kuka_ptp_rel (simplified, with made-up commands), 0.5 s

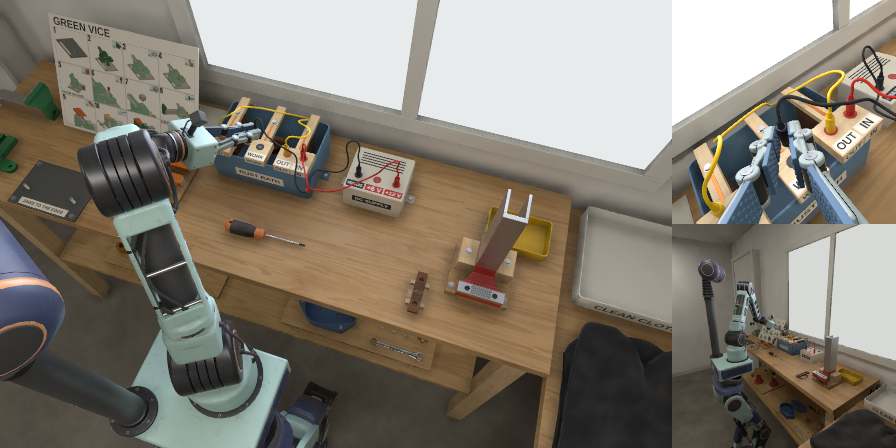R joints -31 19 13 121 -85 62 134, 536 148 202, 76 -44 -48, -50 -87 0, 12. Torso joints 379. Base. Camera -104 -283 1091, 46 16 -87, 31 -95 -1

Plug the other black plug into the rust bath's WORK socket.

PTP_REL {A1 -0.29, A2 2.79, A3 -0.50, A4 0.61, A5 -2.40, A6 -0.12, A7 3.83}
GRIP(0.0)
